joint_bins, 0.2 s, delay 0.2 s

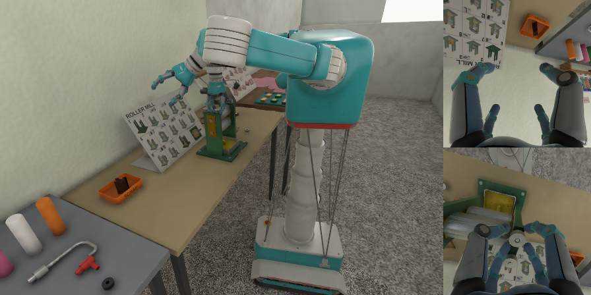R joints 94 16 -77 82 -87 86 -139, 412 50 248, 1 0 -100, 73 69 1, 37, tips 0 -25 123, 25 0 123, 0 25 123, -26 0 123. L joints 97 67 -85 121 -128 75 -135, 545 237 382, 77 10 -63, -53 66 -54, 96, tips 0 55 123, 55 0 123, 0 -55 123, -55 0 123. Torso joints 491. Base. Camera 152 1015 619, 22 -84 -49, -97 -22 -6

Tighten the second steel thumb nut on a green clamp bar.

128 128 128 128 128 128 120 52 128 129 128 126 128 129 128 127 128 130 128 129 128 128 128 128 128 128 128 195 128 128 128 128 128 128 128 128 128 128 128 128 128 128 128 128
